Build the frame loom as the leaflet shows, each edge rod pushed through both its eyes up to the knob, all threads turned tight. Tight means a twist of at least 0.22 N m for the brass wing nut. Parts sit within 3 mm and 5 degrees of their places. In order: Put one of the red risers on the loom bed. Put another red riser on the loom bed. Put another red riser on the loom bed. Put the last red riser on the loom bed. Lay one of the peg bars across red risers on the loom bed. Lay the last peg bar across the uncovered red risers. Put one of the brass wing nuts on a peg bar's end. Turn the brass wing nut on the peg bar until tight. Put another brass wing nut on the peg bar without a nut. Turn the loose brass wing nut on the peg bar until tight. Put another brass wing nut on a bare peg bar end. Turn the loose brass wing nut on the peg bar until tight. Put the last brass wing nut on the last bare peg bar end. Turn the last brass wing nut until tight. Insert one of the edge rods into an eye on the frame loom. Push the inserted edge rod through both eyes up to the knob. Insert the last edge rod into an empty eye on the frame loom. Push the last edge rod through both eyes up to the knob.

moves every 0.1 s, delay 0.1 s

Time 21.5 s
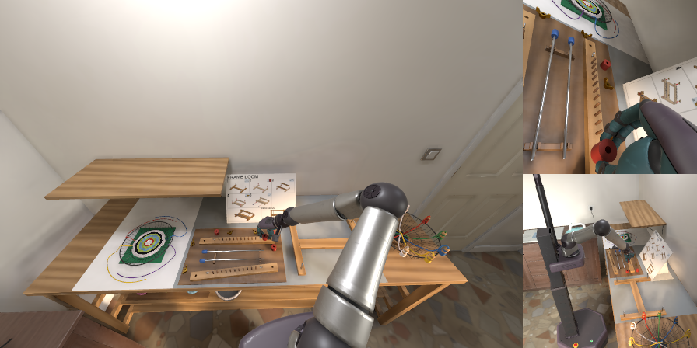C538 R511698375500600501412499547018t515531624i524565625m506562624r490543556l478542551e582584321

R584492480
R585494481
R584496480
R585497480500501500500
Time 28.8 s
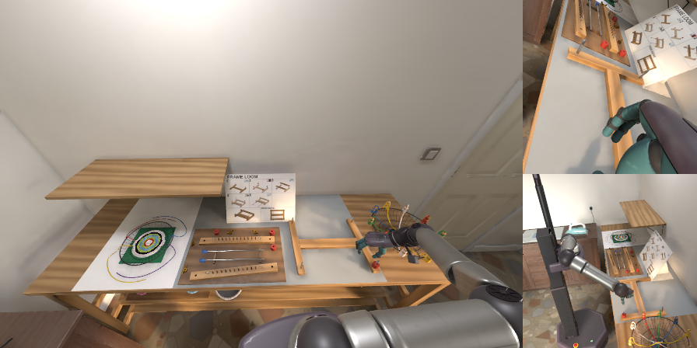C538 R615696354498600499409498541044t515517624i523576626m506576625r490540566l479539560e615605273

R414499515501490500500
R414499515500491500500
R414499515500491499500
R414499515500491499500
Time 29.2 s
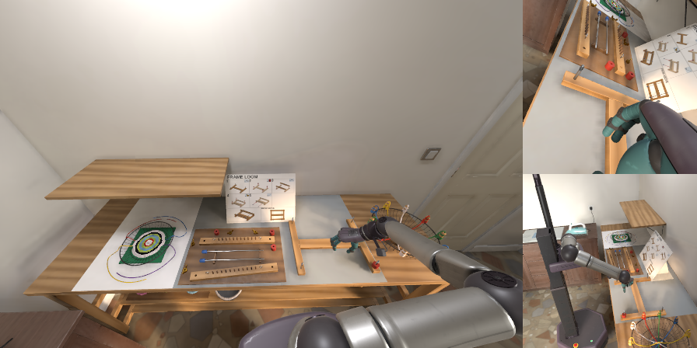C538 R587696359498600499405499531044t515517624i523576626m506577625r490540566l479539560e613599279

R414499515501491500500e488493535
R415500515501491500500e486496539
R415500515501491500500e483498543
R415499515501490500500
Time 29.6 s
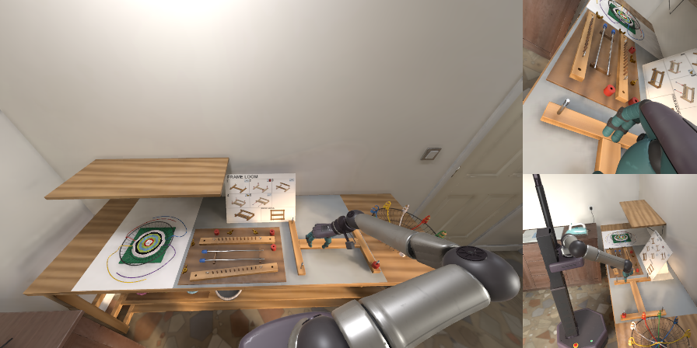C538 R560696364499600500402499521044t515517624i523576626m506577625r490540566l479539560e609596292

R414499515501490500500
R416499515501491500500
R418499514500491499500
R427499512500492499500
